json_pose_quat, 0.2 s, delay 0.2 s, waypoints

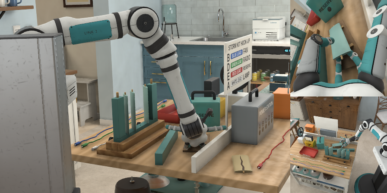R 478 -504 50, 90 -7 -44, -44 3 -90, 44, tips 0 -32 147, 111 -36 131, 18 23 147, -17 23 147, -113 -37 129. Base. Camera -1334 -474 620, 97 9 -21, 8 -100 -4
{"arm": {"position": [0.478, -0.504, 0.050], "rotation": [0.359, -0.576, 0.622, -0.390], "gripper": 0.044, "thumb": [0.000, -0.032, 0.147], "index": [0.111, -0.036, 0.131], "middle": [0.018, 0.023, 0.147], "ring": [-0.017, 0.023, 0.147], "little": [-0.113, -0.037, 0.129]}, "base": [0.000, 0.000, 0.000]}

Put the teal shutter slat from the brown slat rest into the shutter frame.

{"arm": {"position": [0.476, -0.503, 0.052], "rotation": [0.360, -0.575, 0.624, -0.388], "gripper": 0.026, "thumb": [0.000, -0.024, 0.147], "index": [0.113, -0.037, 0.129], "middle": [0.011, 0.016, 0.147], "ring": [-0.011, 0.015, 0.147], "little": [-0.112, -0.037, 0.130]}, "base": [0.001, 0.000, 0.000]}
